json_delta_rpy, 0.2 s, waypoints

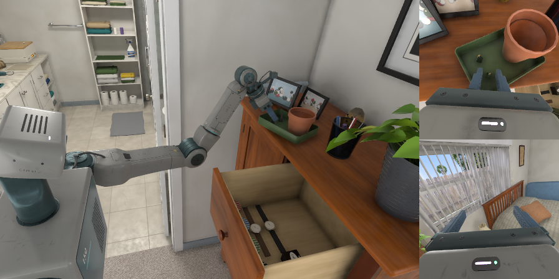R 395 -572 1576, 70 -71 -7, -72 -69 -12, 110. L 806 347 1395, 63 -15 -76, -20 -98 3, 30. Camera 299 -451 1848, 24 80 -54, 96 -26 5

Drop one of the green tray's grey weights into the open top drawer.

{"right": {"position": {"x": -1.0, "y": -0.1, "z": 0.2}, "rotation": {"roll": 0.0, "pitch": -0.1, "yaw": 0.0}}, "left": {"position": {"x": 2.4, "y": -1.4, "z": -16.2}}}
